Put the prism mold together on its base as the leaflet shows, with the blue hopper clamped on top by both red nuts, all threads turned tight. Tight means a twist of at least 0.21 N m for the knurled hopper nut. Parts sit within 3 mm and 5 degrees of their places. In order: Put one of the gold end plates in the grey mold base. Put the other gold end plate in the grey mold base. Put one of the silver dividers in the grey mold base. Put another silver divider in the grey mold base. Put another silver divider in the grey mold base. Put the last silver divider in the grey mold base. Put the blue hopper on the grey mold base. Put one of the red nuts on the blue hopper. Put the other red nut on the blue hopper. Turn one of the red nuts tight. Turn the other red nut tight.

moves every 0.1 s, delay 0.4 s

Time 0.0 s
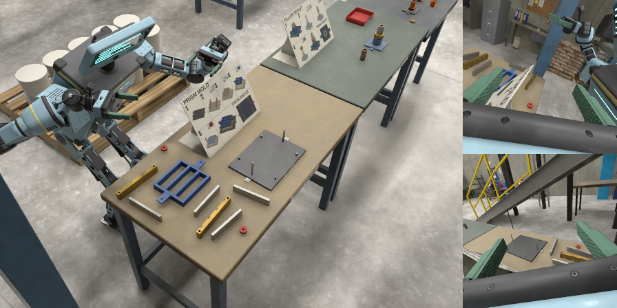C547 R415756546599507491492491401110e293774520 L468780640454507411411486544110e458838717

hold
R498491497502500495500 L500491500
R495476492504500488500 L500476500
R491468488505499484500 L500461500
R488466488505498482500 L499451500
R487466489505497481500 L499452500
R485468491504496482500 L500459500
R483469493503495482500 L500474500
R481470494503494482500 L500489500
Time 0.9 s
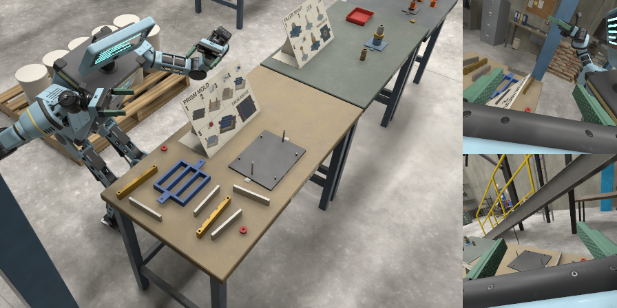C547 R413747543599493492492497400110e293779519 L469770640454507411412486544110e461831715

R480473496502492483500
R478476499500490484500
R479481502499490487500
R483489505498490490500
R485493506497490492500 L500500500
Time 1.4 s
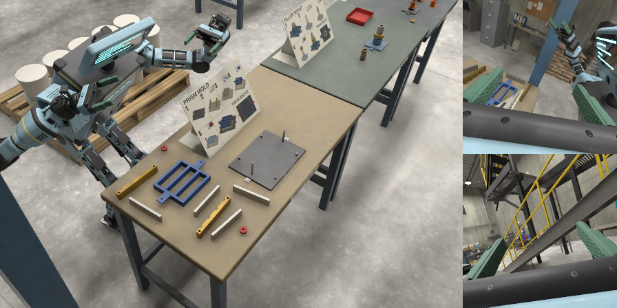C547 R403728538590457499502507400110e291790517 L468752640454507411412486545110e466817711

R487496506496491494500
R488498506496492495500
R490499507496493496500
R491499508496493496500
R489500509495491495500e519525494
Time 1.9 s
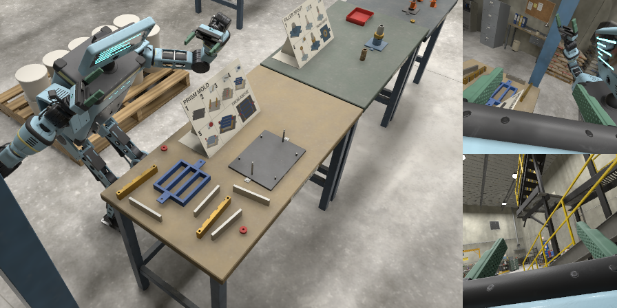C547 R394721539578440517522502403110e291798516 L468752640454507411412486544110e465817711

R484501513493488493500e528533493
R483505516491486493500e532535494
R484510516489486494500e531531497
R488515516488486497500e525524499
R494523516487488501500e517516500
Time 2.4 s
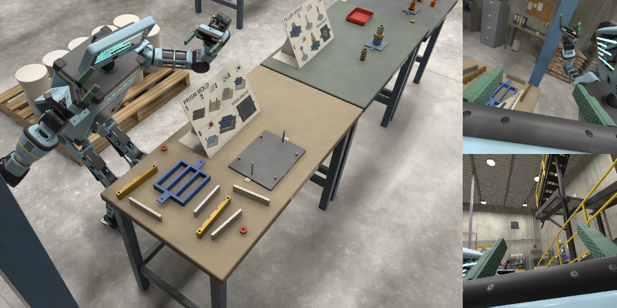C547 R388720544569436534537491408110e296808514 L468752640454507411412486544110e465817711

R502529514486490505500
R508532512485493509500
R512534510486496511500
R516536506487498513500
R518536503488500514500
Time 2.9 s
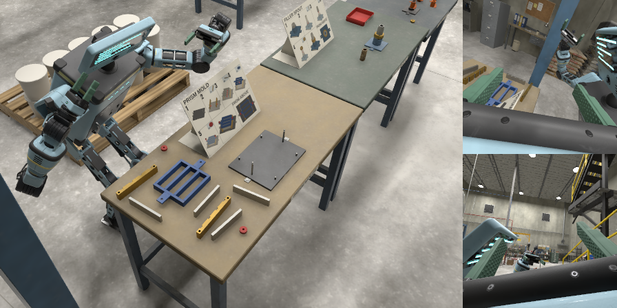C547 R382729553554444563558470424110e310823513 L468753640454507411412486544110e465817711

R518535500489502515500
R518534496490504516500
R518532493491506516500
R518531491492507516500
R517531489493508516500
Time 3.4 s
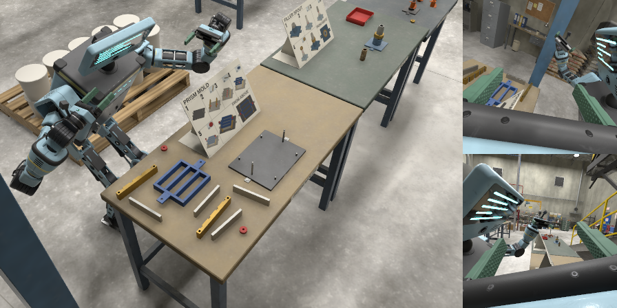C547 R390748557559474576569467435110e306820513 L468752640454507411412486544110e466817711

R515529486494509515500e488480503
R514528484495510515500e491484502
R513527482496511515500e493487501
R510525480496512514500e496492500
R508524479497513514500e499496500
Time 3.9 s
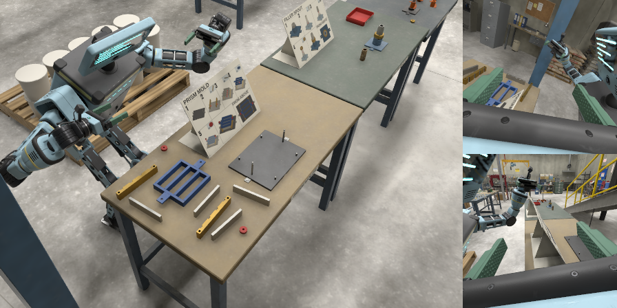C547 R399766552571505570569478431110e297807514 L468752640454507411412486544110e466817711

R507523479498513514500e501499499
R506522478498513513500e501500499
R504521477498514512500e500500499
R502520477499515512500e500500499
R500518477499515512500e500500499
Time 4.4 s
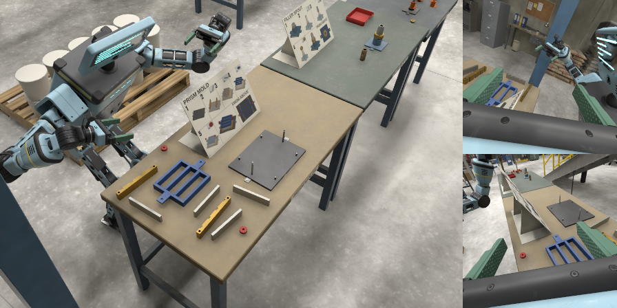C547 R405780542580531552557490419110e295802514 L468752640454507411412486544110e465817711

R498517476499515511500
R497516476500516510500
R497513481500512508500
R498506491499506504500
hold
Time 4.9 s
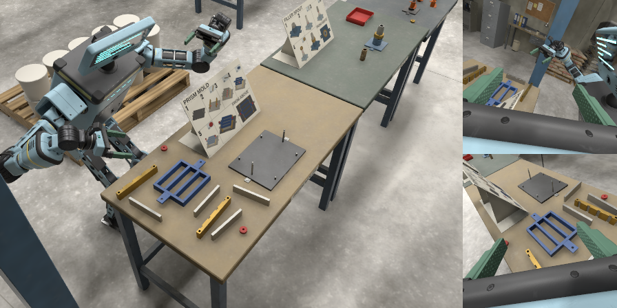C547 R407791530581550529535499406110e295802514 L468752640454507411412486544110e465817711

R500500501500500500500
hold
R500503502500498500460
R500510505500494500460
R501520510500490500460
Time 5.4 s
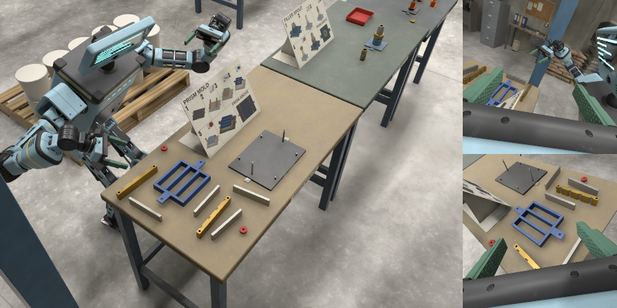C547 R406795523580558517521501402110e295801514 L468752640454507411412486544110e465817711

R502531514500486500460
R502537517499483501460
R501538518499481501500
R501538518500481500500
R500540518500482500500
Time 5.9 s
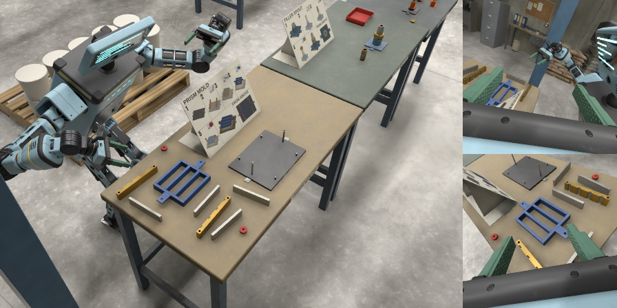C547 R406800526578558524529501404082e293800515 L468752640454507411412486544110e465817711

R500543518500482500500
R500546517500482500500
R500542513500486501500e513520497
R500532508499491501500e506514499
R499519504499496500500
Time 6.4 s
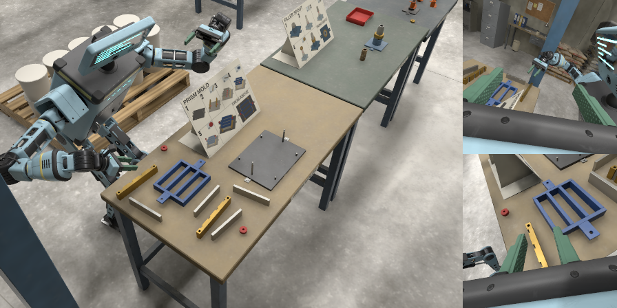C547 R406823537563559550562500422042e295804514 L468752640454507411412486544110e465817711

R499509501
hold
hold
hold
R500506502500499500500
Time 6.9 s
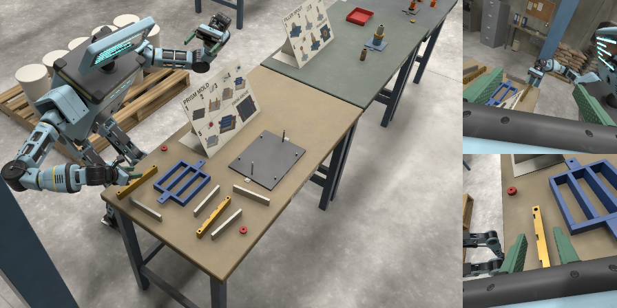C547 R406840542553559561576500435042e300814513 L468752640454507411412486544110e465817711

R499512505
R499518504
R500522501
R500523499
R500521499
R500512500
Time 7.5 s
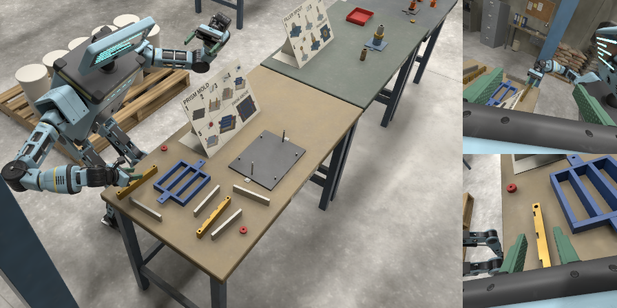C547 R406843543552559562576500435042e300814513 L468752640454507411412486544110e465817711

R500504500
hold
hold
R500500500499500500467
hold
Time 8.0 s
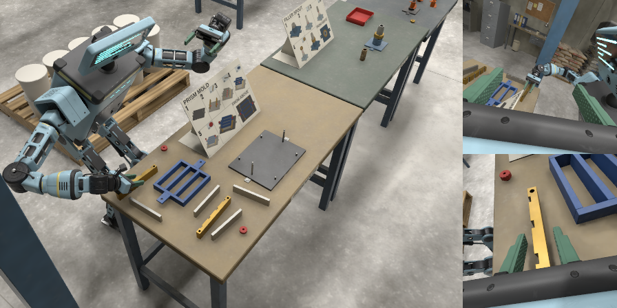C547 R406853543552559562576500435042e300817514 L468752640454507411412486544110e465817711

hold
hold
R500497500
R500487500
R502472500
R508456501500504499500
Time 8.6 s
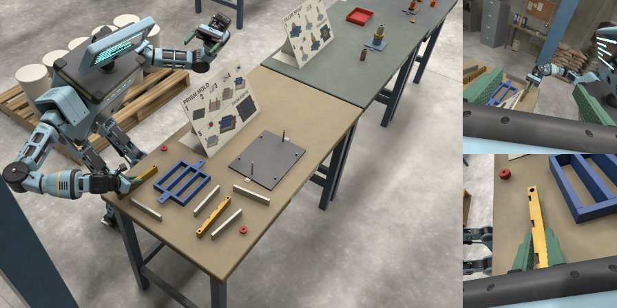C547 R406854543552559561576500435018e300817514 L468752640454507411412486544110e465817711

R514450502501508499500
R523459503501513499500
R532473503501517499500
R535483503501518499500
R535485503501519499500
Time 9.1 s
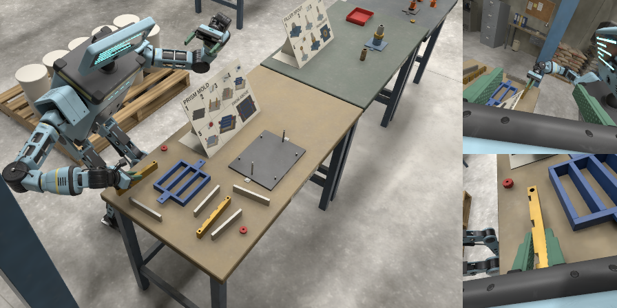C547 R407844543553560560575500433018e301815513 L468752640454507411412486544110e465817711

R535487504501519499500
R535489504501519499500
R534490503500518499500
R534490503500518499500
R533490503500519499500e541506503
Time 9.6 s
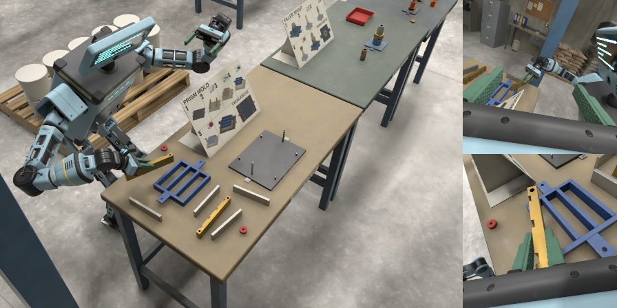C547 R424831545569560540550500414018e312820511 L469753640454507411412486544110e465817711

R533491503500519499500e544504506
R533490503500519499500e546504509
R533490503500519499500e547502512
R533490503500518499500
R532490503499518499500
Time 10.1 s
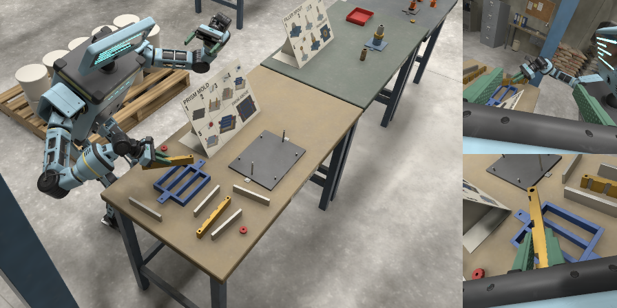C547 R443827547579560513516500401018e334825512 L469753640454507411412486544110e465817711

R532490503499519499500
R532490503500519499500
R531491504500519499500
R530493504499519499500e539484525
R530495504499519499500e535475524
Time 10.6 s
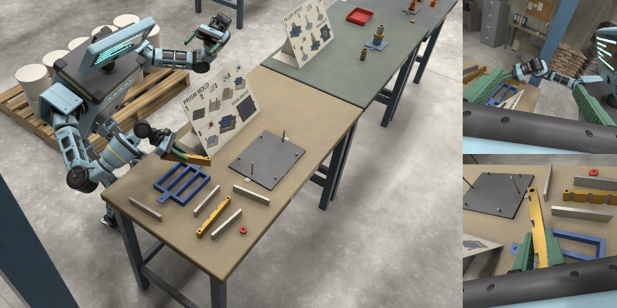C547 R461823548578560484480500402018e360825520 L469752640454507411412486544110e465817711

R529498503499518499500e532472524
R522504503499514499500e524477520
R514509502499510500500e514487514
R506505501499505500500e506494507
Re502498502
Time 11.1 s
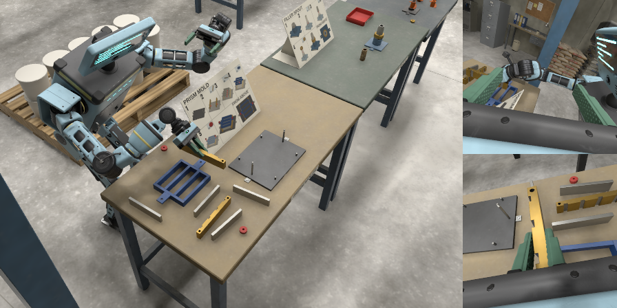C547 R479820550567560456445500416018e383817534 L469752640454507411412486544110e465817711

R499497500
hold
R499497500499500499500
R499493501e499495500 L499495501e500495502
R499485501499500499500e499489502 L498488501e499487505
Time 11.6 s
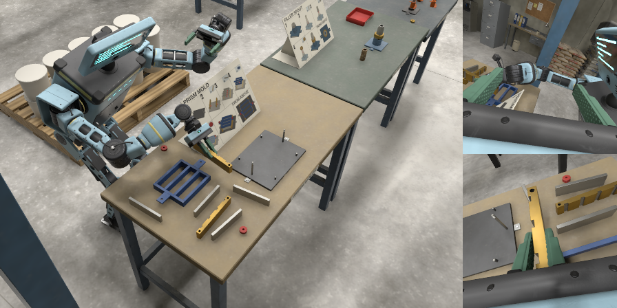C547 R487824551560560446433500426018e390811541 L469753640454507411412486544110e466817711

R499476501e499482503 L497481502500500499500e498479507
R498472501e499478503 L497476502e498474507
R498469501499500499500e499477504 L498473501e498472505
R499470501e499476504 L499474501e497473504
R499473502e498476504 L498477501499500499500e497475504
